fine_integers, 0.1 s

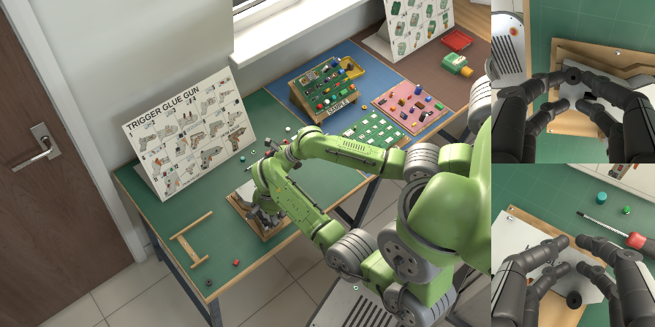R 574 -58 819, 52 13 -85, 25 -97 0, 6, tips 18 -11 147, 18 10 146, -18 11 147, -18 -11 147. L 467 79 811, -1 -7 -100, 99 -13 0, 16, tips 19 16 146, 18 -16 146, -18 -11 145, -18 11 145. Base. Camera 122 643 2009, 36 -46 -81, -80 -61 0
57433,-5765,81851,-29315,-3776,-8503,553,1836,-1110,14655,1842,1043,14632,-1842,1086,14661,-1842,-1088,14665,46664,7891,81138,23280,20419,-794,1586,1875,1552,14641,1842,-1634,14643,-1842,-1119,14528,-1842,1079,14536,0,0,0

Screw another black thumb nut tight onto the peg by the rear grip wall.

57309,-5846,81241,-29363,-3780,-8426,563,1836,-1079,14699,1842,1078,14645,-1842,1097,14669,-1842,-1412,14859,46608,7915,81075,23734,19917,-822,0,1875,-979,13338,1842,1810,12689,-1842,1722,12789,-1842,-1759,12796,8,-1,-1
